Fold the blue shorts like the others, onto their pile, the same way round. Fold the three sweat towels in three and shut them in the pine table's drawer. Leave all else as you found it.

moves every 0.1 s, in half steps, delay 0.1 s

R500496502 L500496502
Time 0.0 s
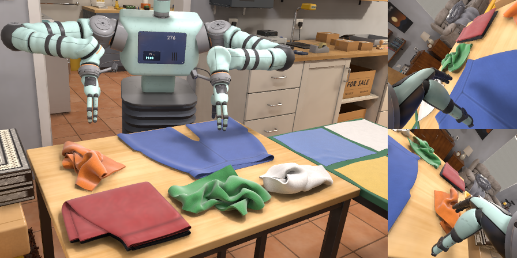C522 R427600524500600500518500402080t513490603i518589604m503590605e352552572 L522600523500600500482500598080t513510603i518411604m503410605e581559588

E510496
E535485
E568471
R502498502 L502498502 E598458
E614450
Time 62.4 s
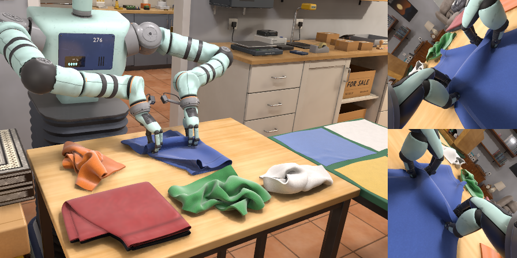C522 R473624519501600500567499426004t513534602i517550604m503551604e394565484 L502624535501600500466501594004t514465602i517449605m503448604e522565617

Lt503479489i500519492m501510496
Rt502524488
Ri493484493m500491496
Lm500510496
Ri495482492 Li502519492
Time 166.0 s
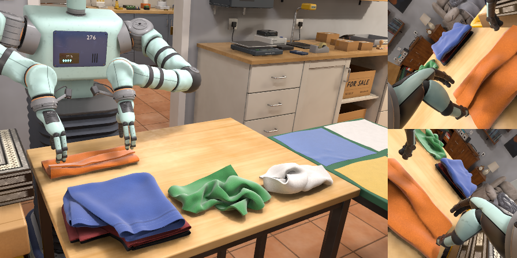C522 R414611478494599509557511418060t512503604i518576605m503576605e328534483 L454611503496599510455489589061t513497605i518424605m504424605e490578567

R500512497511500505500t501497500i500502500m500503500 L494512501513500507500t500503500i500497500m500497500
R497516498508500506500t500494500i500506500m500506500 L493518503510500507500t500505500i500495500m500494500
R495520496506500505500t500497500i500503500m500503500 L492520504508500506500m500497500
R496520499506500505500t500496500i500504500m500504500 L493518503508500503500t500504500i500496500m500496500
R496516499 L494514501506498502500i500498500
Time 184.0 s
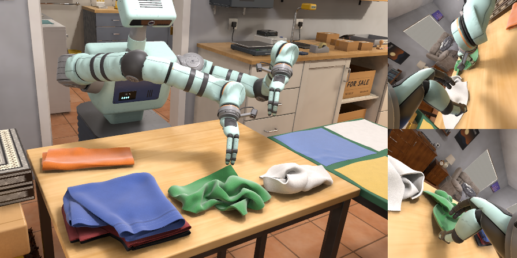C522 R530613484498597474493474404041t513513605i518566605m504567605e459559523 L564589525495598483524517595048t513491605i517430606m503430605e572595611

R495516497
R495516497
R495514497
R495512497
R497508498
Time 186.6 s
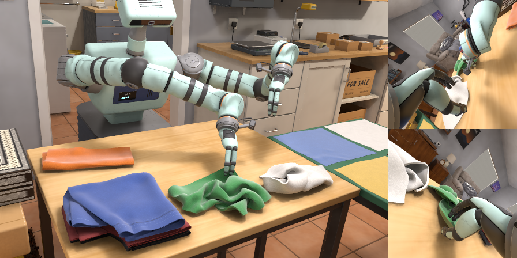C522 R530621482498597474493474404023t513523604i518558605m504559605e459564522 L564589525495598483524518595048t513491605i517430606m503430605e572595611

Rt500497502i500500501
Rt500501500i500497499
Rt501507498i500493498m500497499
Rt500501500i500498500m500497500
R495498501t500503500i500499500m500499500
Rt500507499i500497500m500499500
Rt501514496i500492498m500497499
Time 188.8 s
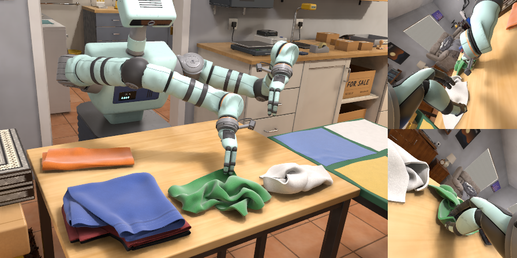C522 R530621483498597474493474404001t513535603i518549605m504548604e459564522 L564589525495598483524518595048t513491605i517430606m503430605e572595611

R488486500503486499500 L499496495
R483480502504480500500 L499496490498498499500
R478476501504476500500 L499496486496496500500
R478476501504474500500 L501496482
R478480499504472500500 L501496478497496501500
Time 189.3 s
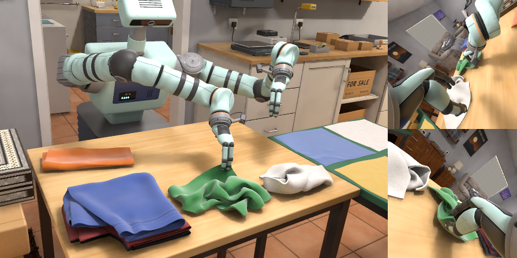C522 R526617483502597476510476403001t513535603i517549605m504548604e452558516 L564589522495598481522519596048t513491605i517430606m503430605e572595610

R478482499504472500500 L503498474497494501500
R478482499504474500500 L502498473496494500500
R474484497504476500500 L499498467494494499500
R474486497502476501500 L495500460493494500500
R472488496502476501500 L492504454493494500500
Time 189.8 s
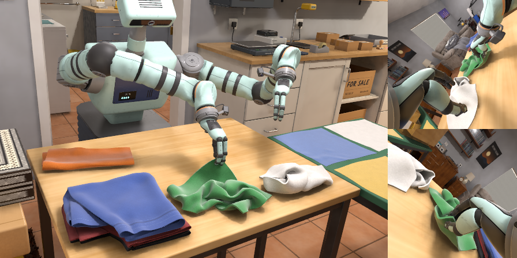C522 R521613482507598481534480408001t514535603i517549605m504547604e439552507 L565590514496597478517523596048t513491605i517430606m503430605e570596604

R472488493502478501500 L489506447491492499500e476520454
R472490493502478501500 L485508443491492499500
R472490496503476502500 L481510441491494499500
R472490496503476502500 L480512442491494499500
R474492494503478499500 L480512442491492499500
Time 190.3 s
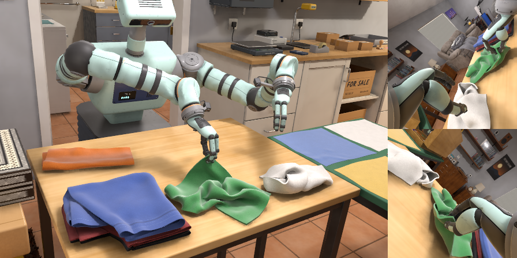C522 R514611480510598484554482418001t514535603i517549605m504547604e426551500 L562593498496596471511529595048t513491605i517430606m503430605e564600593

R475494492503480499500 L481512445491492499500
R476496493502480501500 L481514449493494500500
R477496496500482500500 L481516454493494500500
R480496495500484500500 L478518455491492499500
R480496495500484500500 L477520456491492499500
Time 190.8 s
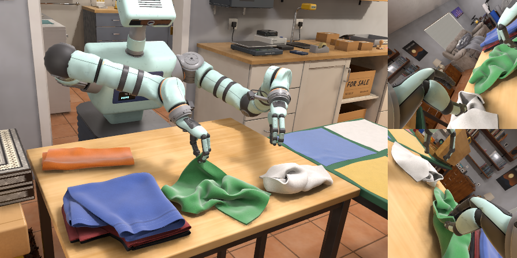C522 R508611478512598487568482429001t514535603i517549605m504547604e415553496 L558598483498594465505535593048t513491605i517431606m503430605e558602583

R480496495500486500500 L476522458493492500500
R481498493500486500500 L475524460493492500500
R482498494500484500500 L475526460494492499500
R484496495500486500500 L477526464494494499500
R487496495502488501500 L479524469494494499500
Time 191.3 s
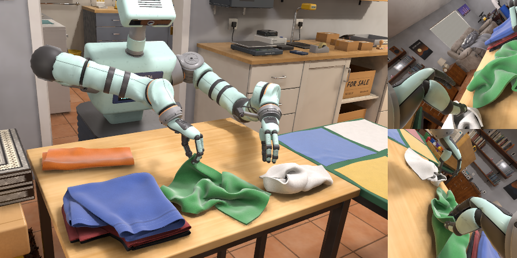C522 R504611477514598489578482440001t515535603i517549605m504547604e407554494 L552605471501591459498541591048t513491605i517431606m503430605e551606576

R490498497502490501500 L483518478496496500500
R494498499500494500500 L485510486497498501500
L491504495
L497500501498498499500
R498496503
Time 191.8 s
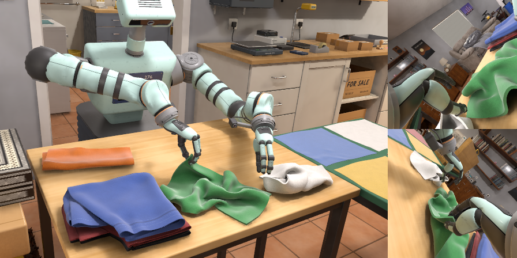C522 R502611475514599490581483444001t515535603i517549605m504547604e403555494 L549609466502590457496543590048t513491605i517431606m503430605e546608573

L499496502
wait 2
L498496503
R501498503
hold
R501496503
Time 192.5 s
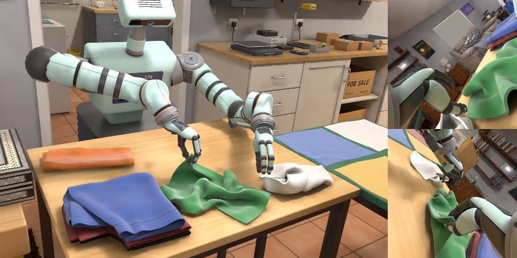C522 R502611476514599490581483444001t515535603i517549605m504547604e404555494 L549609466502590456495544590048t513491605i517431606m503430605e546608573

hold
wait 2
L499498502506500501500t500498500i500501500m500501500
L500500500513498501500t500494499i500504499m500502499
L499504497518494501500t500500499i501500500m500501500
L500508496522494501500t500495500i500504500m500503500
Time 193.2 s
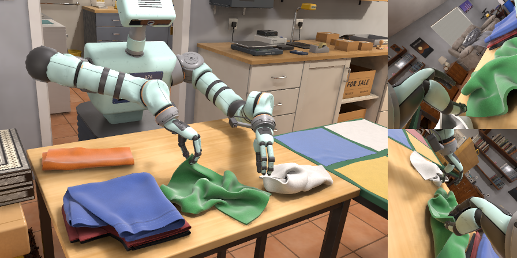C522 R502611476514599490581483444001t515535603i517549605m504547604e404555494 L549610465502592461495539592045t513489605i517432605m503431605e546606572

L500510496524494502500t500499500i500501500m500502500
L500510496527494502500t500497500i500502500m500501500
L499512495527494502500t500492499i500505499m500503500
L500514496525494501500t500499500i500501500m500500501
L500516496520494502500t500496500i500503500m500502500
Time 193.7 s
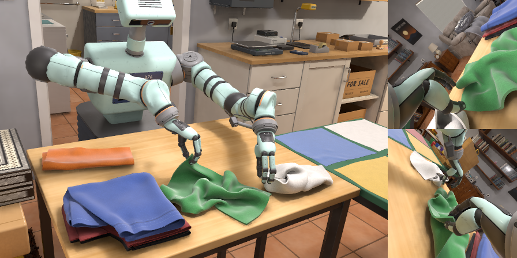C522 R502611476514599490581483444001t515535603i517549605m504547604e404555494 L549614464501599483489517598037t513484604i518435605m503434605e541597564

L500518496513496501500t500503500i500499500
L502520497512498500500m500502500
L501522498512498500500t500503500i500499500
L499520502507498500500
L497516505503498499500
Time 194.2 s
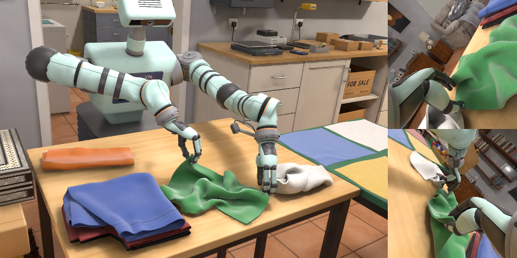C522 R502611476514599490581483444001t515535603i517549605m504547604e404555494 L550621462500600499485501599036t513485604i518436605m503436605e532587557

L498512508
L498508508500500500500
hold
L498500508
hold
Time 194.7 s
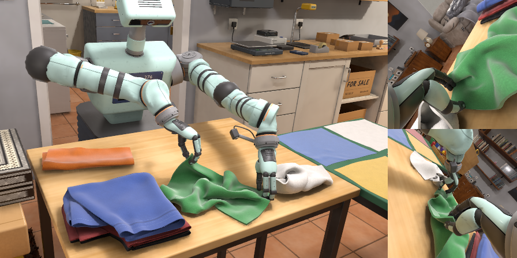C522 R502610476514598490581483444001t515535603i517549605m504547604e404555494 L550624462500600500485500599036t513485604i518436605m503436605e530586556

hold
Lt500498500i500501500m500501499
Lt500492499i500505499m500503499
Lt501486498i500508499m500505499
Lt501486497i500509498m500505499
Lt501488497i500508499m500505499
Lt500494499m500504500
